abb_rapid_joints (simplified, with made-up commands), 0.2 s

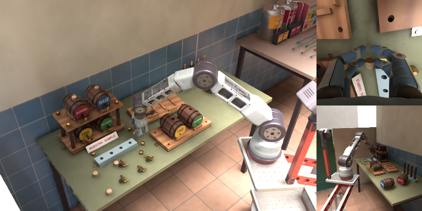R joints 14 48 83 -22 45 -115, 940 -226 59, 3 -28 -96, -44 86 -26, 9, tips 18 -13 145, 18 12 144, -18 18 146, -18 -18 146. Torso joints 366. Base. Camera 925 1134 1329, -5 -78 -63, -100 6 0
MoveAbsJ [13.8,48.5,82.5,-21.8,45.5,-115.4], v10, fine, tool0;
g_MoveTo 9.0;
Set_thumb [18.4,-13.0,144.8];
Set_index [18.4,12.0,144.4];
Set_middle [-18.4,18.5,146.5];
Set_ring [-18.4,-17.8,146.2];
Set_torso [365.6];
Set_base [0.0,0.0,0.0];

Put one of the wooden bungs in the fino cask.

MoveAbsJ [10.8,46.7,86.4,-32.3,44.7,-111.5], v300, fine, tool0;
g_MoveTo 0.0;
Set_thumb [18.4,-6.0,141.8];
Set_index [18.4,2.0,140.3];
Set_middle [-18.4,1.5,139.5];
Set_ring [-18.4,-1.8,140.2];
Set_base [0.1,0.0,0.0];
